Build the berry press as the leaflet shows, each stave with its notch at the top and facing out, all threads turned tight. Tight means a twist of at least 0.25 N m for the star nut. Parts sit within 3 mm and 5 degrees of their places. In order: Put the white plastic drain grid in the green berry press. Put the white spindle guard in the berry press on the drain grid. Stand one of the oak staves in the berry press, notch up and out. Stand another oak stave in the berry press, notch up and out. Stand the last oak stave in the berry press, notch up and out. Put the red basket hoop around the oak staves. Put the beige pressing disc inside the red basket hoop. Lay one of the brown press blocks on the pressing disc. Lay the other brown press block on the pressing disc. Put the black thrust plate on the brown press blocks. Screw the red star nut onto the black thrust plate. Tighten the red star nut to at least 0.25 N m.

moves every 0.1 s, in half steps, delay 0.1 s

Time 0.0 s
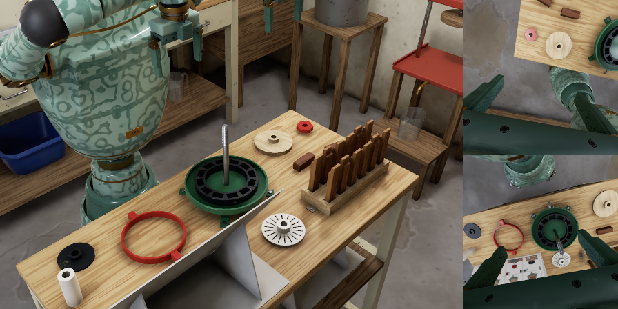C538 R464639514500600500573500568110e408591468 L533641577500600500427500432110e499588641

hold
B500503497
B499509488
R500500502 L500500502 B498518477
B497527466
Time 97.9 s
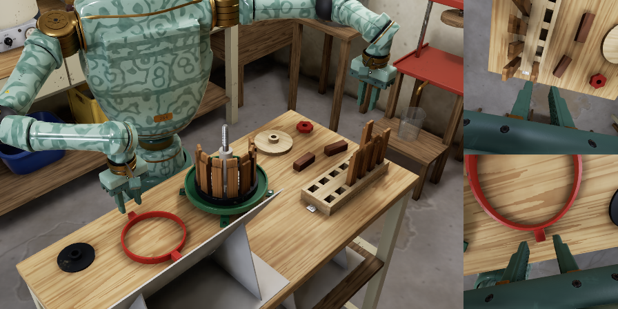C538 R431718474500600500427500431038e359661485 L590682533499600501431499572026e569635601

L513508501
hold
hold
hold
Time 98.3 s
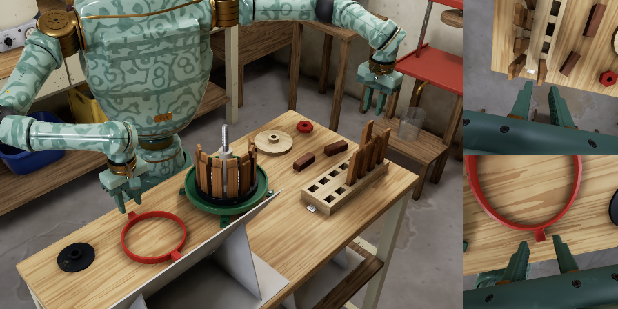C538 R431718474500600500427500431038e359661485 L594685533500600501432500573026e569636600

L498512500498500500504
L498526500
L500540500
L500546500
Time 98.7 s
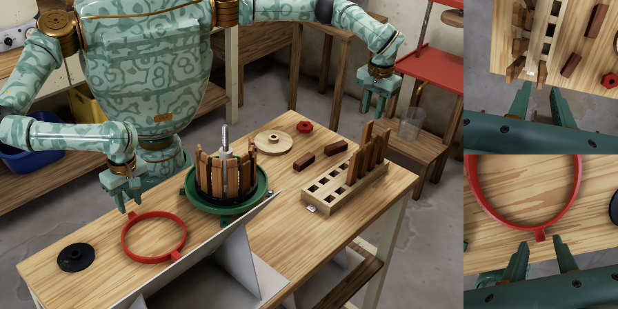C538 R431718474500600500427500431038e359661485 L594689533500600500432500573030e569637601

L498542500
L498532500
L498518500
hold
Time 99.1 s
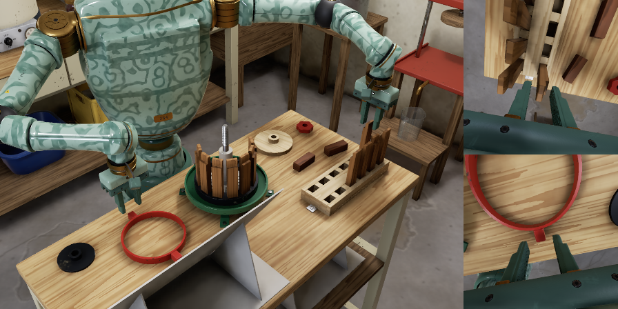C538 R431718474500600500427500431038e359661485 L594697533500600500432500573030e569640601

hold
L500498502500500500470
hold
hold
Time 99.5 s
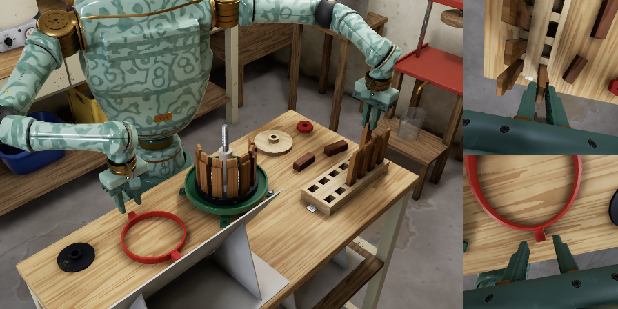C538 R431718474500600500427500431038e359661485 L594697533500600500432500573009e569640601

hold
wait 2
L500480500
L500460500
L498448500
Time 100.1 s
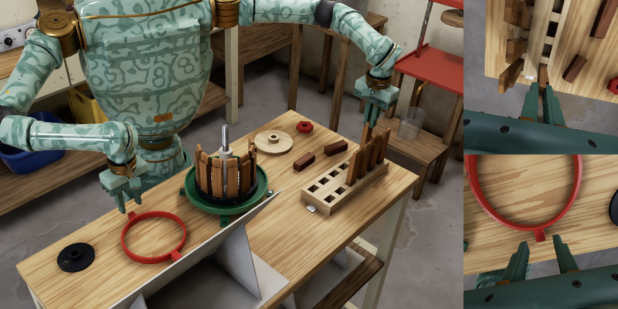C538 R431718473500600500427500431038e359661485 L594695532500600500432500573009e569639601

L492444502500498500500
L468450502500494500500
L437456504500490500500
L408462505500488500500
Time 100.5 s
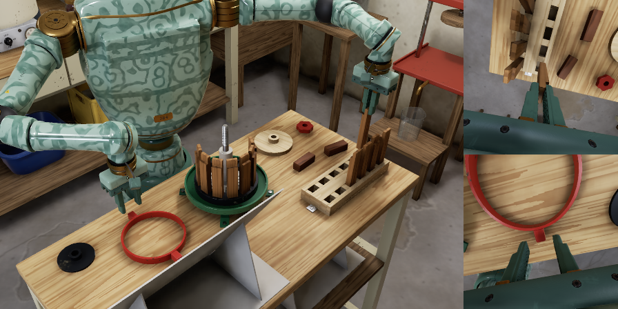C538 R431718473500600500427500431038e359661485 L589684533500600499430501571009e569636602

L389464503500486502500
L381468503502486501500
L377470504502486501500
L376470500500486502500e499476482
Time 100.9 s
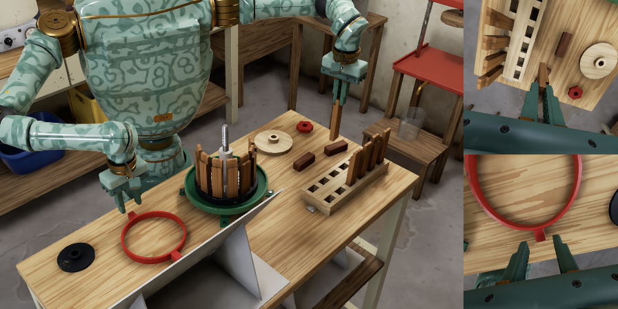C538 R431718474500600500427500432038e359661485 L567677533501600500423501564009e569634605

L377470496501486504500
L378470490501486504500
L378470481500486502500
L378470475500486502500
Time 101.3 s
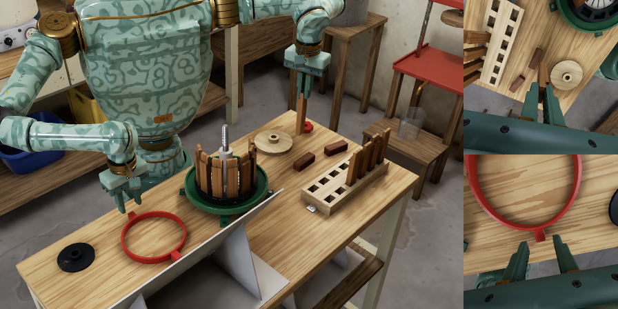C538 R431718473500600500427500432038e359662485 L542671532500600500417500556009e569629599

L381470470500486502500
L384470465500486502500
L385468461500486502500
L384468457500486502500
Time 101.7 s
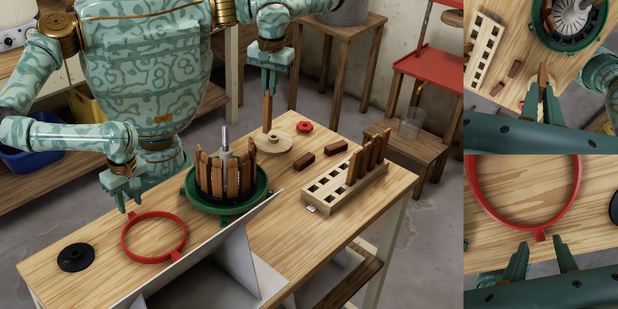C538 R431718473500600500427500431038e359662485 L518665525501600501412500547009e565620582

L385468453499486502500
L388470450498486500500
L390470449498486500500
L394470448499486502500
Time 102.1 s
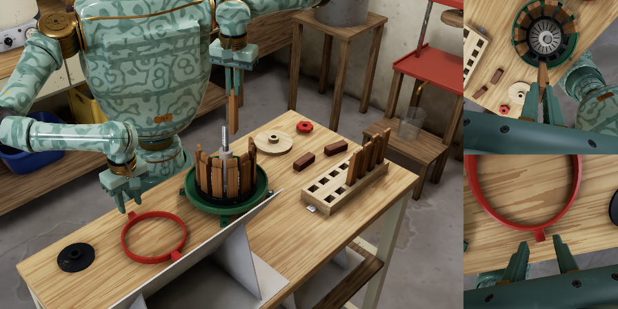C538 R431718473500600500427500431038e359662485 L495659515501600501407501538009e552609563

L401472451499488502500
L424478461499492502500
L450486473499494502500
L476492487e482500484
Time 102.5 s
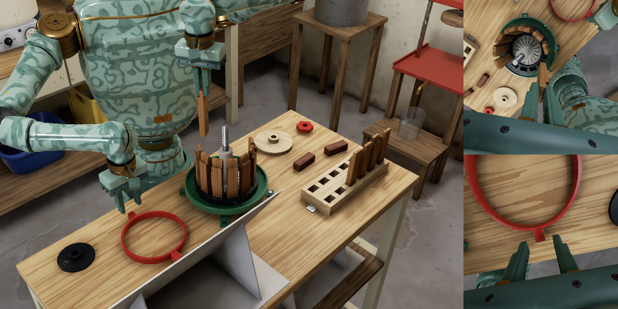C538 R431718473500600500427500431038e359662485 L477654505501600501405500531009e536601550

L491496496e494504491
hold
hold
L500520500
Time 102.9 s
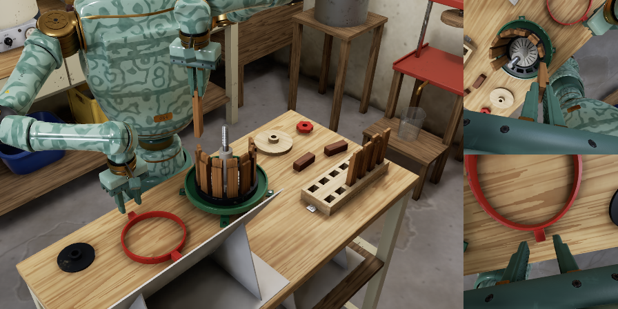C538 R431718474500600500427500431038e359661485 L476653504500600500404500530009e534601548

L500542500501500498500
L500572500
L498594500500500500500
L499604502
